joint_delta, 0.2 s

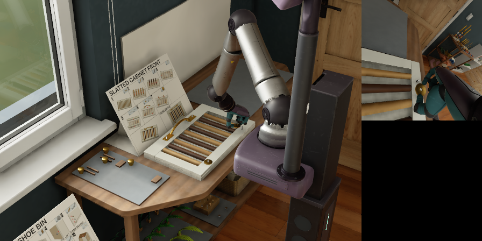R joints 33 55 7 107 109 -46 -26, 369 -287 59, 0 0 -100, -49 -87 0, 16, tips 17 25 107, 17 68 108, 6 45 63, -10 42 56, -22 42 51. Torso joints 744. Base. Camera -540 1453 1382, 47 -69 -55, -83 -56 -1

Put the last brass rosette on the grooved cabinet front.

R529525480470477523482485t500504498i501496499m500500500r500499500l501499500 B500500500
